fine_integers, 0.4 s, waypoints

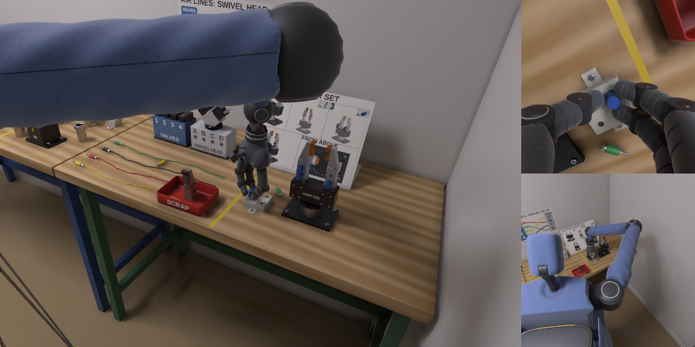R 790 -117 58, -1 3 -100, 5 100 3, 10, tips 0 -16 177, 15 16 178, -15 16 178. Base. Camera 280 -813 673, 51 67 -54, 81 -58 5
78959,-11660,5813,-795,-31330,-470,992,0,-1637,17704,1517,1620,17811,-1517,1589,17835,0,0,0

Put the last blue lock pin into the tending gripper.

78938,-11670,5827,-796,-31333,-471,0,0,-1219,17717,1517,879,17825,-1517,666,17855,-1,-3,-3
